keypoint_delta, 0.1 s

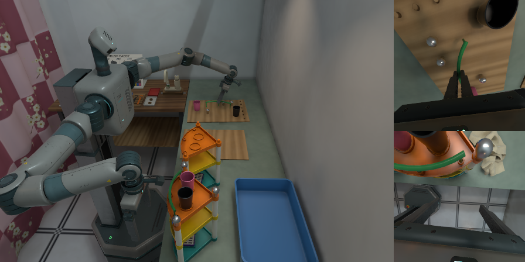R -211 774 547, 0 100 0, -14 0 -99, 128. L 144 960 1713, -34 94 5, -15 0 -99, 9. Base. Camera 1031, -1 59 81, 100 2 0

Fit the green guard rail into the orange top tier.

R499500500501500500501500500 L496434490501499504499499495 B500500500
